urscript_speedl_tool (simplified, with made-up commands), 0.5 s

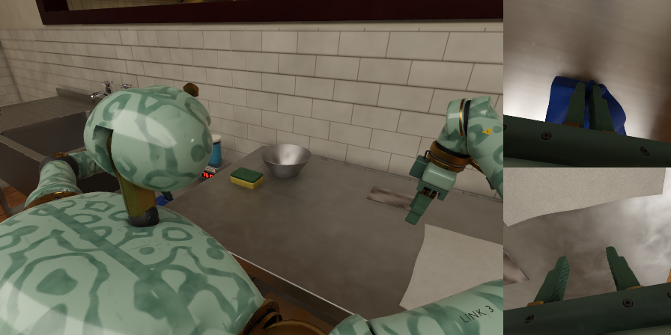R 339 363 505, -17 98 11, -56 -1 -83, 50. L -350 628 1001, 20 94 28, 82 -1 -57, 8. Camera 1384, -1 45 89, 100 1 0

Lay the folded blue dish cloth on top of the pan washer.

right: speedl(in_tool([0.000, 0.000, 0.000, 0.00, 0.00, 0.00]), a=5)
right: rq_move(138)
left: speedl(in_tool([0.020, -0.002, 0.043, 0.00, 0.00, 0.00]), a=5)
left: rq_move(241)
